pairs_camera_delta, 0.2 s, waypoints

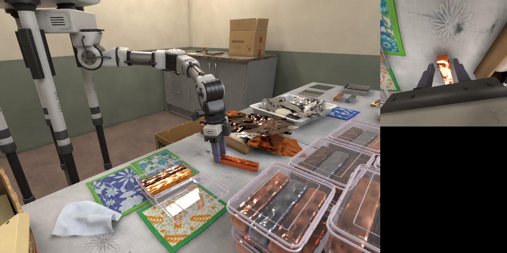R 103 97 739, 16 93 33, 46 -36 81, 46. Camera 1155, -2 -92 -40

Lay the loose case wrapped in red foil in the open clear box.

position x=+0 y=-1 z=+0
